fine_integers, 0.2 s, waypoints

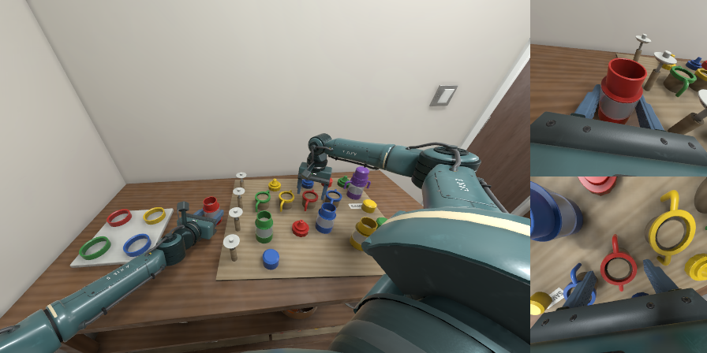R 445 -508 889, 0 0 -100, 84 55 1, 82. L 593 -157 865, 63 -71 -30, -75 -66 -1, 56. Base. Head -35 34. Camera 102 -51 1333, 68 -47 -56, -57 -82 0
44493,-50818,88907,14960,27622,91,8204,59301,-15732,86532,20061,-9156,14853,5647,0,0,0,-6069,5917

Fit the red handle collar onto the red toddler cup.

44487,-50812,87971,14952,27615,103,8204,59295,-15727,86517,20065,-9129,14764,4700,-39,-24,-3,-5909,5957
